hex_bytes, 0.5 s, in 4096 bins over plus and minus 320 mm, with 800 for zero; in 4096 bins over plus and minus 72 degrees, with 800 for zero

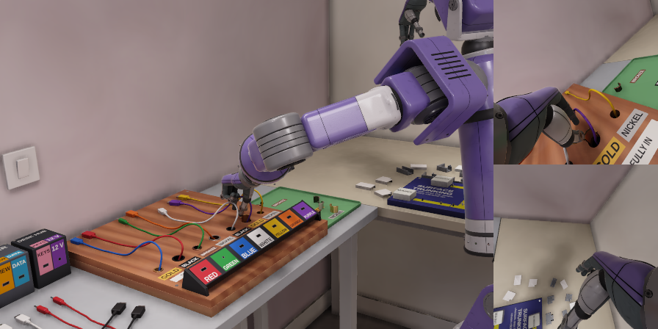R 519 208 1940, 9 88 -47, -22 47 85, 96, tips 15 -12 123, 21 106 124, 4 106 125, -13 107 122. L -51 571 1479, -14 97 20, 56 24 -80, 5, tips 15 -33 125, 15 -61 125, 6 -44 75, -10 -40 66. Base. Camera 645, -1 29 96, 100 5 0

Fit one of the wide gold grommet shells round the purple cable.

80080080080080080000080080080080080080080080080080080080080281684D7FE80681AF1F800800800800800800800800800800800800800800800
